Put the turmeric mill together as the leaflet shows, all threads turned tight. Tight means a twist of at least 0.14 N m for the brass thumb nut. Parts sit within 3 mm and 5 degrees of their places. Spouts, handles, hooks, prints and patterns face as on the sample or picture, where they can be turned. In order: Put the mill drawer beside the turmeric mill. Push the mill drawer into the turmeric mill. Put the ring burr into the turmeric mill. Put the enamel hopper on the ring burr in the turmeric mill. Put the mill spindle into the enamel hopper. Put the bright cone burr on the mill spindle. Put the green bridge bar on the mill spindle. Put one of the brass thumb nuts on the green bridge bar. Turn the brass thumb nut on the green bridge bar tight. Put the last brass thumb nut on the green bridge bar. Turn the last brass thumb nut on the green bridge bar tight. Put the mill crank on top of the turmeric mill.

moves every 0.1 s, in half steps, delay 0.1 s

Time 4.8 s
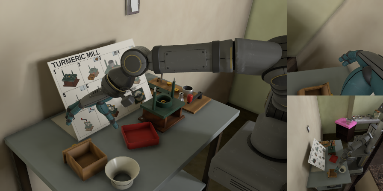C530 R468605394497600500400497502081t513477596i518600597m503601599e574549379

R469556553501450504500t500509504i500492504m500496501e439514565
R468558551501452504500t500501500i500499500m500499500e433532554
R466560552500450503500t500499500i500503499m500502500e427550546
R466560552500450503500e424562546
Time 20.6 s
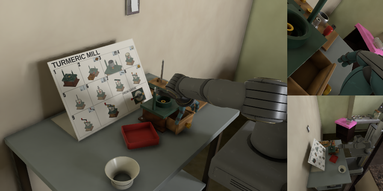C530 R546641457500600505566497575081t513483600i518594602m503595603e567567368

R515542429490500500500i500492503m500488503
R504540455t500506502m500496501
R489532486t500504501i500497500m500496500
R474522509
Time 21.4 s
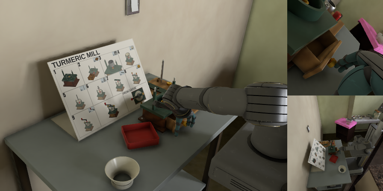C530 R541648453500600500566500575073t513497605i517582605m503583605e564569370

R466500528
R477500519
hold
Ri501501500
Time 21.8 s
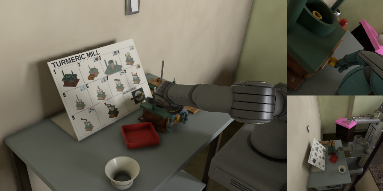C530 R536648458500600500566500575074t513496604i517582605m503583605e560571373

hold
hold
R509496488500500500500i501500501
R519490481
R522484486
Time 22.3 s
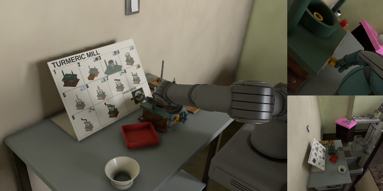C530 R536648458500600500566500575074t513496604i518583605m503583605e560571373

R523480498i500499500
R531472522500496500500
R540464545500488500500
R555456571500476500500
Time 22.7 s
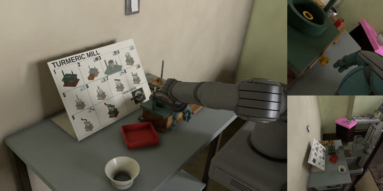C530 R541644458500600500565500576074t513496604i518582606m503583605e563567372

R562452594500464500500
R562454608502456499500
R558458619502452499500
R548466626502450499500
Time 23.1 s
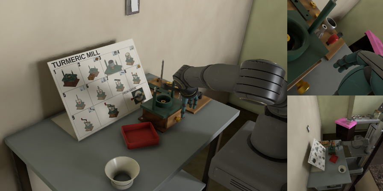C530 R550637474500600499549501587074t513496604i518582606m503583605e563556382

R540472625503454500500
R525480591503466500500
R514488549
hold
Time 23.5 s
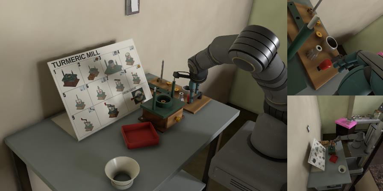C530 R556633491500600499529501596074t513496604i518582606m503583605e563547396

hold
hold
hold
R498496497
R490484500502498503500
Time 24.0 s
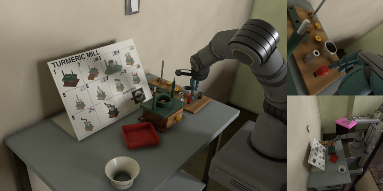C530 R556632493500600500526500597074t513496604i518582606m503583605e564546398

R476462505506492508500e519482509
R461432511511486512500e538468507
R450402517515480517500e560454508
R447376522518476521500e579446514
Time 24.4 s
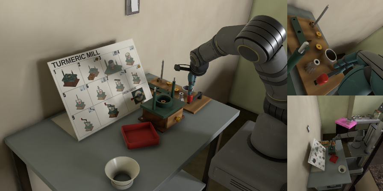C530 R552625495496600503521498598074t513496604i518582606m503583605e567544398

R451360528519474526500e596440526
R466358538517474527500e609440544
R485370551516476525500e616446566
R507398564512480523500e615456589
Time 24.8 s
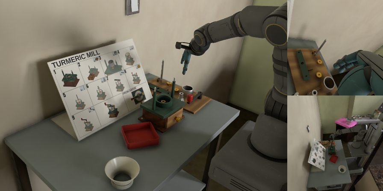C530 R543600502479597512506489599074t513496604i518582606m503583605e587532402

R525440578507482517500e606470613
R538494589500486507500e591486634
R544548594496488498500e570506649
R545594591492488489500e547522654
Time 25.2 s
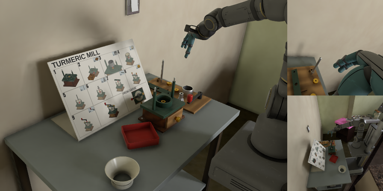C530 R546594515471595512498487599074t513496604i518582606m503583605e599529414

R541628579489486478500e521538651
R536650563490486470500e498548638
R533654548492484466500e479552620
R528642531492484466500
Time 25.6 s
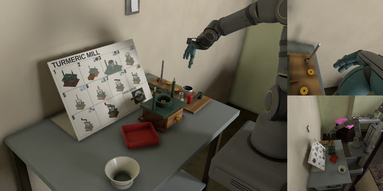C530 R554617529484599503489495599074t513496604i518582606m503583605e604535441

R524618519495486469500
R520590510497488475500
R512558503498492484500
hold
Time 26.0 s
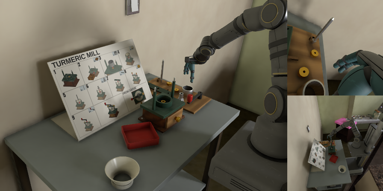C530 R558634532499600500481500598074t513496604i518582606m503583605e599540450

hold
R500502497502500499500
R500500497
hold
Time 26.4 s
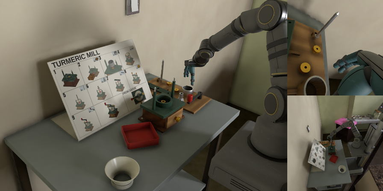C530 R558635532500600500480500598074t513496604i518582606m503583605e599541451

hold
R499512496
R498530494
R497546492
R500554493t500501500i499501499m500499500
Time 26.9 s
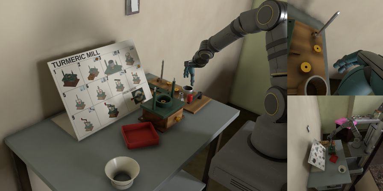C530 R558637532500600500480500598074t513496604i518582606m503583605e598541451

R500552493t500506500i499497499m500495500
R501548494i500496500m500495500
R499534496t500505500i500494500m500495500
R499522496t500505500i500494500m500495500
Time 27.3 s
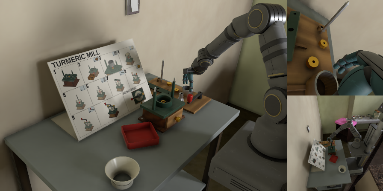C530 R558646532500600500480500598065t513501604i518579605m503578605e591545454

Rt500506500i500495500m500495500
R501504494i500495500m500495500
Rt500505500i500494500m500495500
Rt500499500i500495500m500495500
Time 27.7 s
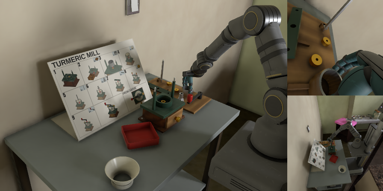C530 R557647532500600500480500598054t513506604i518572605m503573605e590545454

Rt500499500i500499500m500495500
Rt500507500i500496500m500499500
Rt501519498i500491499m500497499
Rt501527496i500485499m500494499
Rt501526496i500484499m500493499
Rt502527495i499482497m500490498
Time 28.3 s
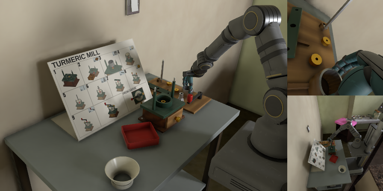C530 R558647532500600500480500598049t513509604i518570605m503570605e590545454

R501502494t502526495i499482497
hold
hold
hold
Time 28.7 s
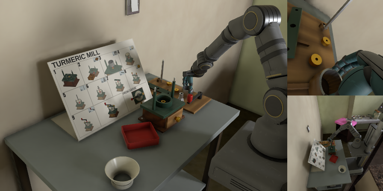C530 R558647532500600500480500598049t513509604i518570605m503570605e590545454

R500486493502498499500
R497470490502494499500
R491456484502490499500
R481448477500486500500
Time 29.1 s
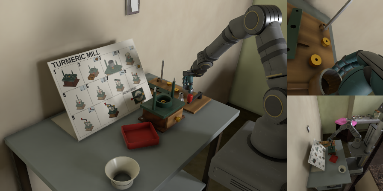C530 R557645531500600500479500598049t513509605i518570605m502570605e593544453

R458440466500482500500
R432432455500476500500
R409430448500470500500
R396434443500466500500
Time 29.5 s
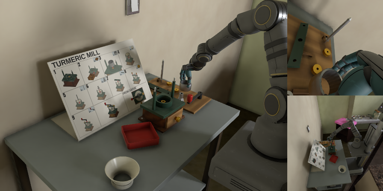C530 R550635526500600500468500595049t513509605i518570605m502570605e597540449

R386442440498464501500
R384448434500464503500
R389454420498464501500e494504505
R401460406500466500500e493500498
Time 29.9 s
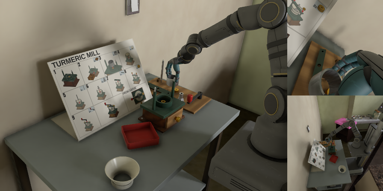C530 R532626517500600500450500587049t513509605i518570605m502570605e597539447

R428468389500466500500
R458476375500466500500
R492484367500466503500
R514496371498468501500
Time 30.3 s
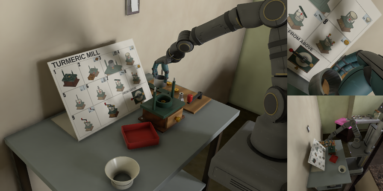C530 R521621502500600500436500577049t513509605i518570605m502570605e597536443

R526508394500476500500
R527518423
R520516453
hold
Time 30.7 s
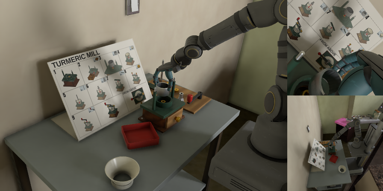C530 R523622484500600500425500567049t513509605i518570605m502570605e600531431

hold
R502500496
hold
hold
R498508497
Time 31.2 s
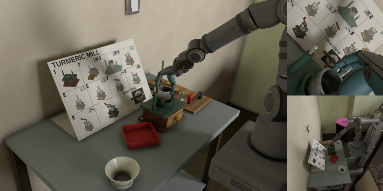C530 R525623481500600500425500566049t513509605i518570605m502570605e600531429

R498516497i498482497m502491499
R498526497
R499528496500500500500
R499532496
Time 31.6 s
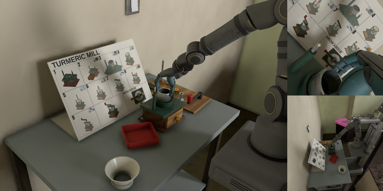C530 R524626482500600500425500566049t513508605i517570605m504570605e598531431

R499534496
R499526496
hold
R502504496500500500500
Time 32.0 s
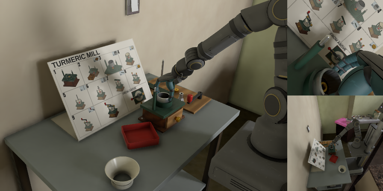C530 R524631481500600499425500566049t513508605i517570605m504570606e596532432

R502502496
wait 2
Rt501514498i500491499m500495499
Rt500501500i500500501m500499500
Rt500499500i500501500m500501500
Rt500499500i500501500m500502500
Rt500499500i500502500m500502500
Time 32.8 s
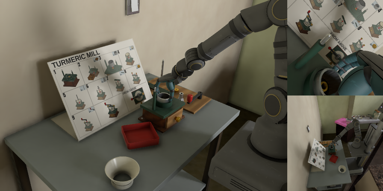C530 R524631481500600499425500566054t513506604i517572606m503572606e596532432

Rt500498500i500503500m500503500
Rt500491500i500508500m500508500
Rt500492500
Rt500495500i500504500
hold
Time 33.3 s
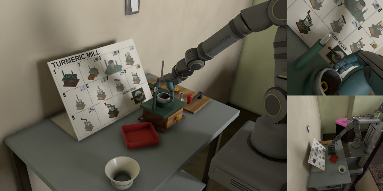C530 R524631481500600499425500566069t513498605i517580606m503579606e596532433

R500492497t500501500
R500478497
R495468494499500498500
R489466486498502497500
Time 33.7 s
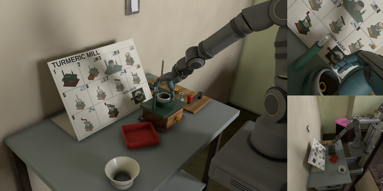C530 R524629482500600499425501566068t513499605i517579606m503580606e597532432

R474470472496504495500
R456476450492506493500
R437482427489510488500
R422488408487512485500
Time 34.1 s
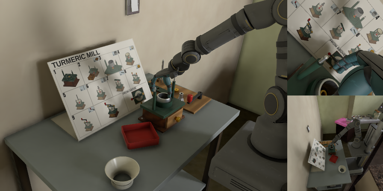C530 R520624477503600496427505568068t513499605i517579606m503580606e598531431

R417494394485514483500t500505500i500496500m500495500e449522535
R419502386484514485500t500511500i500490500m500489500e441530538
R422512381484514485500t500512500i500490500m500488500e433534537
R428520379483514483500t500511500i500490500m500488500
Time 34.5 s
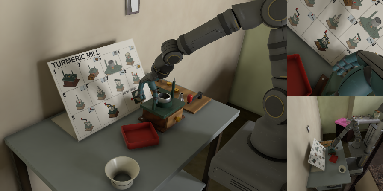C530 R505623458512598486434519573050t513508605i517571606m503571606e588535435

R431526377481516484500t500510500i500490500m500488500
R433528375481516484500t500510500i500489500m500488500
R435530374482516486500t500509500i500494500m500494500
R436532376482514486500t500503500i500494500m500496500
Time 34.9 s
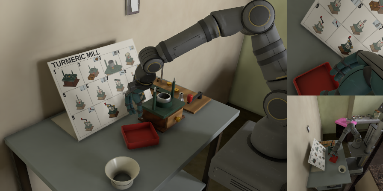C530 R494627437519595474443532576027t513519605i517560606m503557606e574542437

R434534380481514487500t500504500
R433532383481514487500t500505499i500494499m500497499e413574487
R440532398483512490500t500502500i500498500m500499500
R452530418
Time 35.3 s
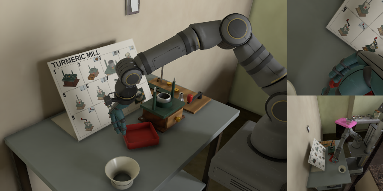C530 R485632420524590464451543576019t513523604i517555605m503555605e563550435

R467524445495504496500
R482514469
hold
hold
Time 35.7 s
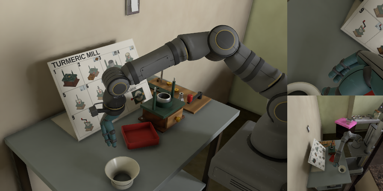C530 R479635412525588460454547575020t513523605i517555606m503555606e554558431

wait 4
R500500500
hold
hold
hold
R504516489
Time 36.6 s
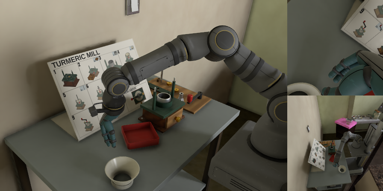C530 R479635412525588460454547575020t513523605i517555606m503555606e555558431

R507530482
R511542477
R512546476
R513544478
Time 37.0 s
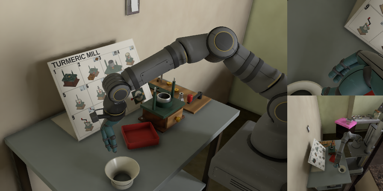C530 R481640409525588460454547575020t513523605i517555606m503555606e554559431

R512540479t500503500i500495500m500496500
R510536480t500505500i500493500m500494500
R510532483t500506500i500493500m500494500
R506524488t500506499i500492499m500494499
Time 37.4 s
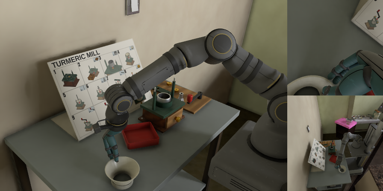C530 R482646406525588460454547575010t513527605i517549606m503550606e553560430

R504514492t500505499i500493499m500494499
Rt500505500i500494500m500494500
Rm500495500
Rt500503500i501500500
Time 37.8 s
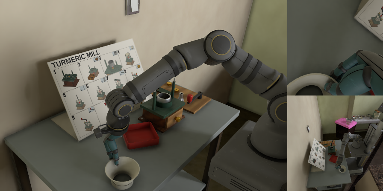C530 R483648406525588460454547575000t513531604i517543606m503544605e552561430

Rt501507497i500494497m500498498
Rt503523489i498484492m501493496
Rt505535477i497475485m501488492
Rt506537474i496473483m501487492
Rt506536475
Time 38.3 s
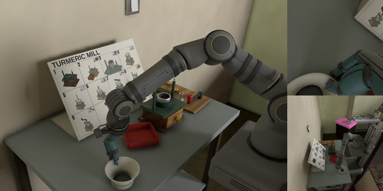C530 R483648406525588460454547575000t513534603i519542605m504542605e552561430

Ri496473482
Rm501487492
R500490497
R500474497
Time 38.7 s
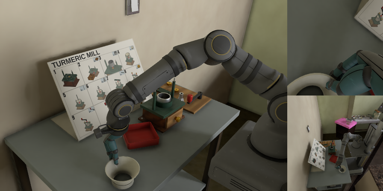C530 R483648406525588460454547575000t512535603i518542605m503542604e552561430

R500450497
R500428497e520476510
R500420497
R500426497498500501500
